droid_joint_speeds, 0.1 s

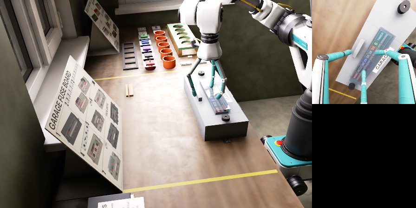R joints 141 5 -109 78 -54 83 65, 554 135 98, -2 1 -100, -100 0 2, 83, tips 0 -51 200, 41 22 196, -41 22 197. Torso joints 131. Base. Camera 818 1018 666, -6 -83 -56, -99 11 -6

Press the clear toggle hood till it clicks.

[0.00, 0.00, 0.00, 0.00, 0.00, 0.00, 0.00, 0.52, 0.000, 0.000, 0.000, 0.000, 0.000, 0.000, 0.000, 0.000, 0.000, 0.000, 0.000, 0.000, 0.00]
